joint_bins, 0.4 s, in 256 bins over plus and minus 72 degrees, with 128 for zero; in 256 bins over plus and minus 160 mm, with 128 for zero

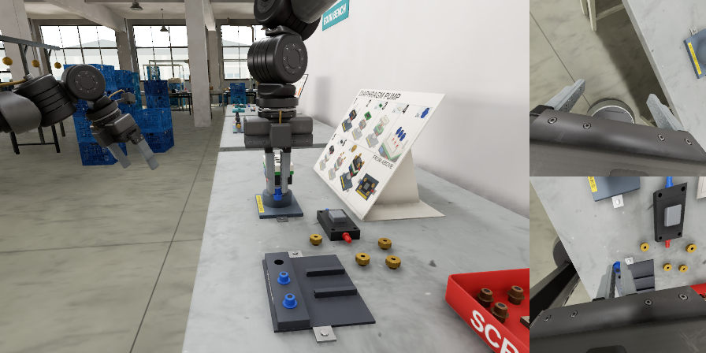R joints 80 33 -113 108 -65 -17 123, 438 -234 119, 0 0 -100, 64 -77 0, 11. L joints -6 2 -16 121 0 -90 16, 427 158 111, 40 -11 -91, -3 -99 11, 110. Torso joints 912. Base. Camera -7 -512 298, 79 54 -29, 56 -83 -2

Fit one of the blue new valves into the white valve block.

138 110 135 100 120 149 121 0 128 128 129 128 128 128 127 255 128 128 128 128
